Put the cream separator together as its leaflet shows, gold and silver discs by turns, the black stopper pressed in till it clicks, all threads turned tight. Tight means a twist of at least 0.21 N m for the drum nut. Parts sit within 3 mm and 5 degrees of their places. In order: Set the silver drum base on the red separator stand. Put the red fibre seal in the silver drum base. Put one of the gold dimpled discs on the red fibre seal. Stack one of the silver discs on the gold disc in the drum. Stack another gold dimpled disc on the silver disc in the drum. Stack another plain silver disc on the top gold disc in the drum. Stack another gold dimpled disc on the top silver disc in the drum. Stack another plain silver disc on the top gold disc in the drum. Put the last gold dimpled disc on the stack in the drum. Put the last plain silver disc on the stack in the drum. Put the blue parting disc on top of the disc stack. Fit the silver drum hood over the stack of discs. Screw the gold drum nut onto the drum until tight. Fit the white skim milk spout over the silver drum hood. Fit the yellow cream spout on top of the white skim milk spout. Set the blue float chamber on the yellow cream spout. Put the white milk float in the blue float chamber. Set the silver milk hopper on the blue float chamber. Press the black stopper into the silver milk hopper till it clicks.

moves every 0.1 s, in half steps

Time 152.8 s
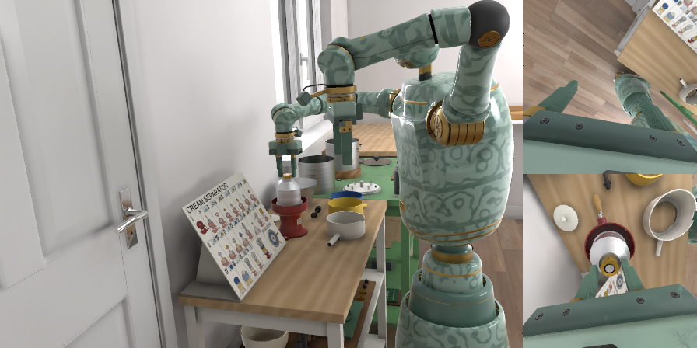C514 R516611684500600500594500467040e568551734 L542563521501600500500500600110e611495504

R502498502500394500500
R500498500500394500500
R500498500500394500500
R500498500500394500500
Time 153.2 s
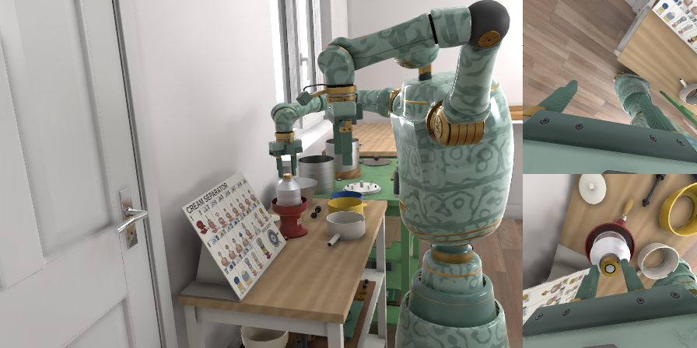C514 R516611684500600500590500543040e568548734 L542563521501600500500500600110e611495504

R502500500500396500500
R502500500500402500500
R502500500500438500500
R500498500500478500500
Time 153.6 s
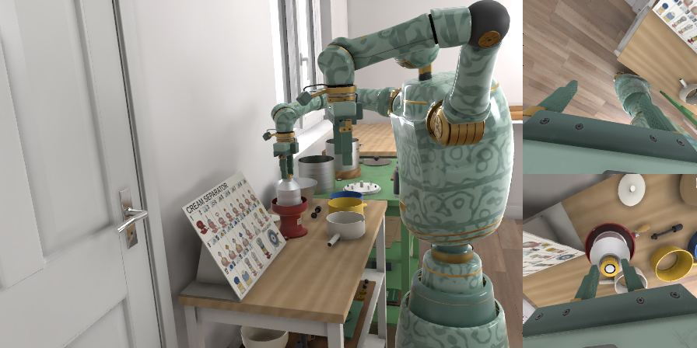C514 R516611684500600500545500589040e568546734 L542563521501600500500500600110e611495504

hold
hold
R500500500500500500460
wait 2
R502498500
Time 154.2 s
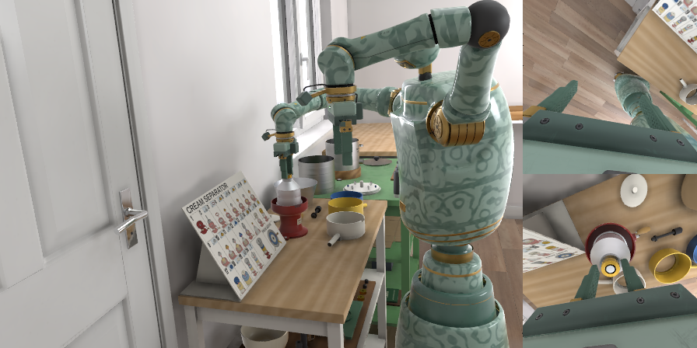C514 R516611684500600500544500590040e567546734 L542563521501600500500500600110e611495504

hold
hold
R502498500500508500500
R502498500500544500500
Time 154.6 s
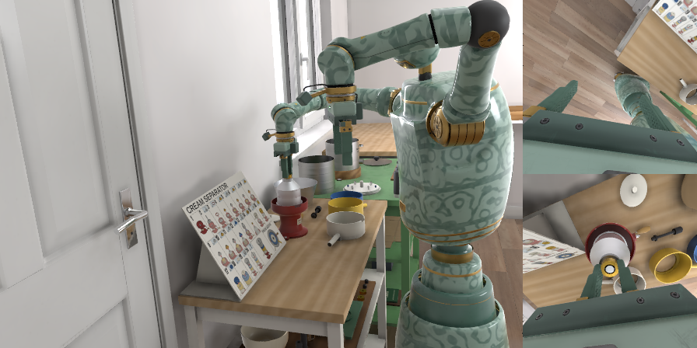C514 R516611684499600500546500589027e568546734 L542563521501600500500500600110e611495504

R502498500500582500500
R500498500500602498500
R500498500500606498500
R502498498500606500500
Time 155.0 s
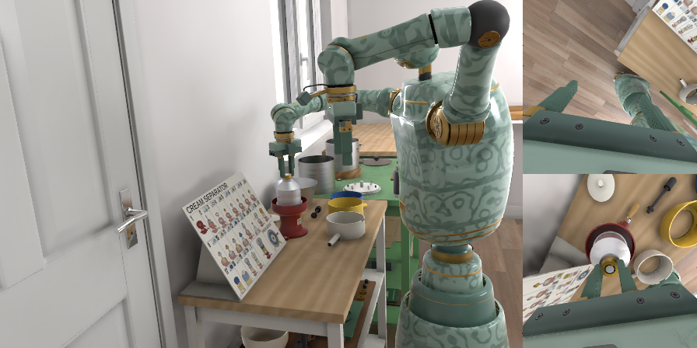C514 R516611684500600500592500540027e568549734 L542563521501600500500500600110e611495504

R502498498500606500500
R502498498500606500500
R502498498498606500500
R502498498498606500500
